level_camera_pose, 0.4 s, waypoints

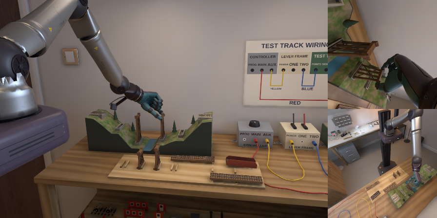R -25 355 1146, 69 71 -14, 19 0 98, 28, tips 14 16 125, 15 74 125, 6 45 63, -10 43 56, -22 41 51. Base. Camera 506, -1 27 96, 100 3 0
R494589536569571486519500598028t500500500i500500500m500500500r500500500l500500500 B500500500

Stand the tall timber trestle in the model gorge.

R494589537569571486519500598036t500494500i500506500l501500500
